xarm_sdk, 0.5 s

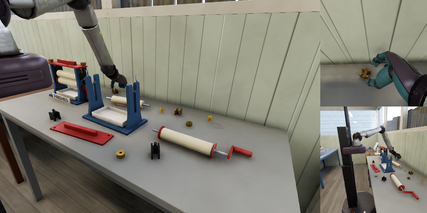R 699 257 63, 18 59 -79, 96 -29 0, 48, tips 15 15 124, 24 78 125, 7 78 126, -10 40 66, -22 39 60. Base. Camera -84 -565 397, 78 48 -40, 53 -85 2
arm.set_servo_cartesian([698.6, 257.3, 62.5, 179.9, -37.9, 73.4])
arm.set_gripper_position(427)
arm.move_thumb(14.8, 15.1, 124.5)
arm.move_index(23.6, 78.4, 125.1)
arm.move_middle(6.5, 78.3, 125.5)
arm.move_ring(-9.9, 40.1, 66.0)
arm.move_little(-21.6, 38.9, 59.6)
base.move(0.0, 0.0, 0.0)

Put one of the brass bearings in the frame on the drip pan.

arm.set_servo_cartesian([706.0, 277.9, 33.3, 179.9, -37.9, 73.4])
arm.set_gripper_position(349)
arm.move_thumb(14.8, 18.9, 124.5)
arm.move_index(23.6, 74.5, 125.1)
arm.move_middle(6.5, 74.5, 125.5)
arm.move_ring(-9.9, 40.2, 65.3)
arm.move_little(-21.2, 38.8, 58.8)
base.move(-0.1, 0.0, 0.0)
